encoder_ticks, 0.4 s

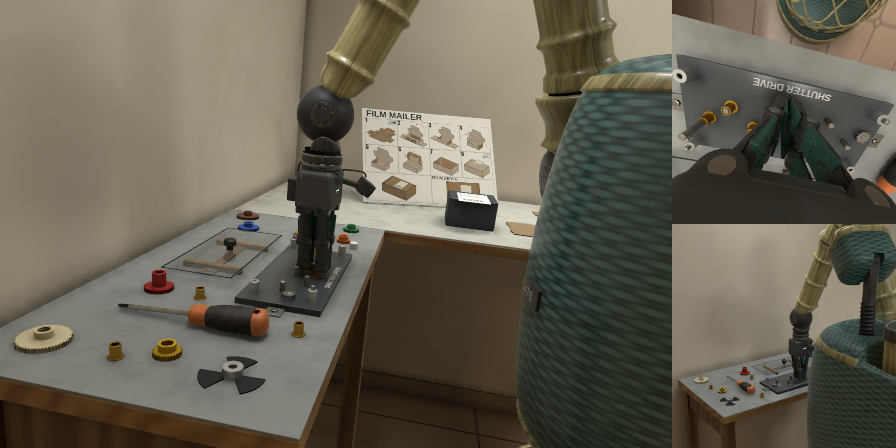R joints 164 -4 5 138 6 -26 11, 489 -172 34, 0 0 -100, 17 99 0, 5. Torso joints 449. Base. Camera 405 589 293, 7 -97 -25, -99 -9 9
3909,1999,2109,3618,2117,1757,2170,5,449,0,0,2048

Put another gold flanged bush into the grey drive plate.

3910,2000,2109,3617,2117,1755,2170,20,449,0,0,2048
